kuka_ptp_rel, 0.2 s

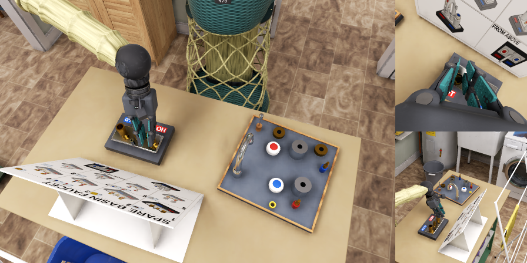R joints 113 46 67 116 80 67 66, 750 -150 100, 40 4 -92, 11 -99 0, 17. Torso joints 603. Camera 1110 117 834, -47 -14 -87, -17 98 -7

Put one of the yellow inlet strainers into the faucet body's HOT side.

PTP_REL {A1 0.29, A2 0.00, A3 0.12, A4 -0.04, A5 0.37, A6 0.20, A7 -0.17}
GRIP(15.3)
